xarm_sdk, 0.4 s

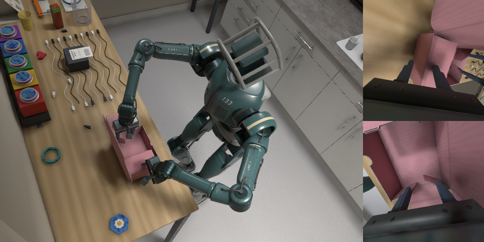R 516 -92 82, 1 -1 -100, 100 2 1, 63. L 493 116 79, 19 -46 -87, 2 -88 47, 50. Base. Camera 801 602 1415, -36 -42 -83, -89 43 17
right.set_servo_cartesian([516.2, -92.0, 81.9, 179.5, 0.4, 91.1])
right.set_gripper_position(487)
left.set_servo_cartesian([492.8, 116.2, 78.5, 151.4, -9.0, 6.3])
left.set_gripper_position(387)
base.move(0.0, 0.0, 0.0)

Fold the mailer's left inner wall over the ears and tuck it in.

right.set_servo_cartesian([512.9, -91.8, 72.9, 181.0, 0.3, 91.4])
right.set_gripper_position(481)
left.set_servo_cartesian([503.3, 112.6, 55.0, 174.9, -14.9, 3.4])
left.set_gripper_position(390)
base.move(-0.1, 0.1, 0.0)
